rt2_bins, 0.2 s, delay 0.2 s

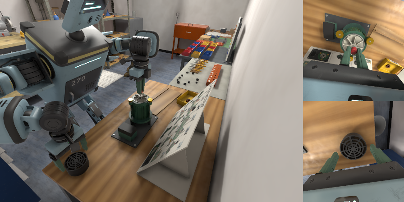R 418 -359 67, 0 0 -100, 0 -100 0, 92. L 501 -3 209, 0 -1 -100, 0 100 -1, 17. Base. Camera 821 -518 579, -37 73 -58, 88 47 4

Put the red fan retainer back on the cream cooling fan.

0 128 128 124 128 128 128 16 128 128 126 128 128 128 239 128 128 128
